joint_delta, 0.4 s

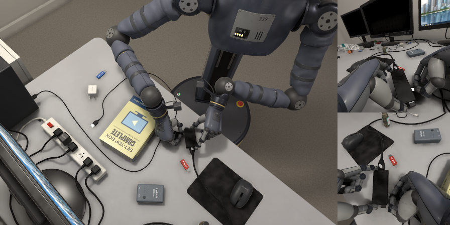R joints 8 52 -26 118 -118 63 -123, 413 -174 13, -30 62 -72, 91 -3 -41, 0, tips 17 34 108, 19 54 108, 7 44 65, -10 42 58, -21 41 53. L joints 25 9 -77 111 -30 -79 99, 428 -120 35, 38 -44 -81, -92 -21 -32, 63, tips 15 8 123, 14 -94 126, 7 -45 63, -10 -43 56, -22 -42 51. Torso joints 619. Base. Camera 880 -230 1028, -48 0 -88, -14 99 7

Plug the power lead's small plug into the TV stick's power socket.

R501498498498498500500499t501507496i500496498m500501500r500500499l500500500 L500500500500499500500485t501469502i502530499m500500500r500500500l500500500 B500500500
